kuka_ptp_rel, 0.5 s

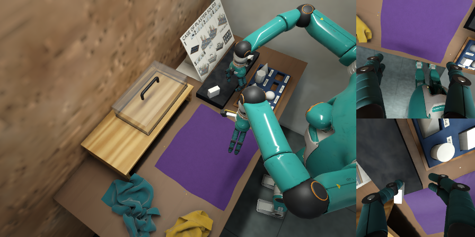R joints 99 58 -90 90 -80 76 83, 514 -193 137, 0 0 -100, -85 53 0, 53, tips 0 -36 146, 12 34 146, -12 35 147. L joints 121 67 -91 106 -65 86 -29, 431 170 297, 0 0 -100, 1 -100 0, 126, tips 0 75 145, 12 -74 147, -12 -74 147. Torso joints 476. Base. Camera 469 633 1121, 21 -47 -86, -93 -36 -4

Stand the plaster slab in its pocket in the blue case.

R: PTP_REL {A1 -0.80, A2 -15.60, A3 0.92, A4 -28.63, A5 2.27, A6 2.85, A7 -4.69}
R: GRIP(53.8)
